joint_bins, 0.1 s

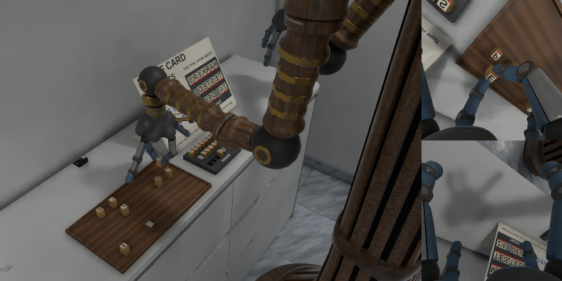R joints -51 27 83 106 -29 -108 -130, 568 -350 1122, 0 0 -100, 0 100 0, 195, tips 0 -110 179, 109 0 179, 0 109 179, -109 0 179. L joints -50 -1 56 97 1 -95 7, 532 294 978, 0 1 -100, -98 -21 0, 17, tips 0 18 179, 141 0 162, 0 -19 180, -136 0 166. Torso joints 732. Camera -300 833 1826, 58 -53 -62, -67 -74 1

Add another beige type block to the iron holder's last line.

128 128 128 128 128 128 128 255 128 128 128 128 128 128 128 128 128 128 128 128 124 123 119 132 132 128 142 2 128 128 128 128 128 128 128 128 128 128 128 128 128
